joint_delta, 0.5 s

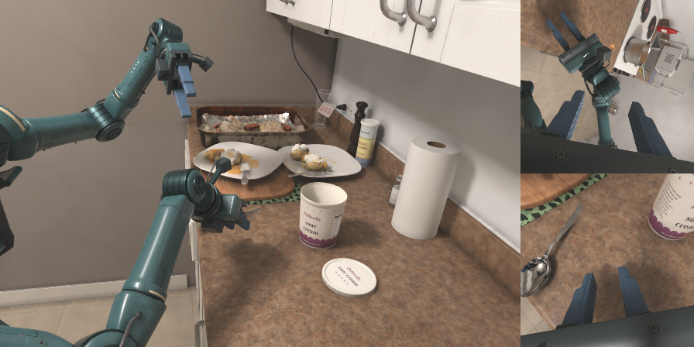R joints 59 -2 -56 85 -149 77 5, 551 137 975, 55 44 -71, 79 -55 27, 28. L joints 71 54 -22 94 -63 95 63, 452 237 1224, 20 -82 -54, 14 -52 84, 55. Torso joints 371. Camera 433 -560 1447, 20 88 -44, 98 -20 5

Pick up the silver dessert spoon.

R532452423481526480777500 L503503501502509502519488
